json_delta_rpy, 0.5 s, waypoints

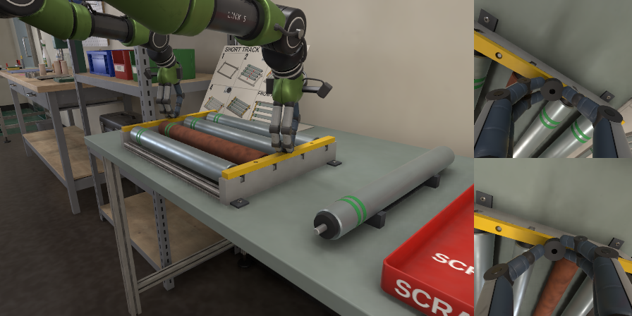R 528 -129 902, 0 0 -100, -92 -40 0, 23, tips 0 -20 143, 12 18 145, -12 22 146. L 530 341 901, 0 0 -100, 89 45 0, 24, tips 0 21 144, 12 -20 145, -12 -19 146. Base. Camera 16 -572 1111, 61 72 -34, 76 -65 -3

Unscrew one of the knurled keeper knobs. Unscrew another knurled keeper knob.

{"right": {"position": {"x": -2.0, "y": 0.8, "z": 0.4}, "rotation": {"roll": 0.3, "pitch": 0.1, "yaw": 46.3}, "grip": 0.07, "thumb": {"thumb_x": 0.0, "thumb_y": 25.8, "thumb_z": -12.3}, "index": {"index_x": 0.0, "index_y": -22.7, "index_z": -9.8}, "middle": {"middle_x": 0.0, "middle_y": -26.0, "middle_z": -10.0}}, "left": {"position": {"x": -0.4, "y": -0.1, "z": 1.2}, "rotation": {"roll": 0.3, "pitch": 0.2, "yaw": 46.4}, "grip": 0.07, "thumb": {"thumb_x": 0.0, "thumb_y": -29.4, "thumb_z": -14.8}, "index": {"index_x": 0.0, "index_y": 23.3, "index_z": -10.1}, "middle": {"middle_x": 0.0, "middle_y": 23.1, "middle_z": -10.1}}, "base": {"forward": 0.0, "left": 0.2, "turn_left": 0.0}}
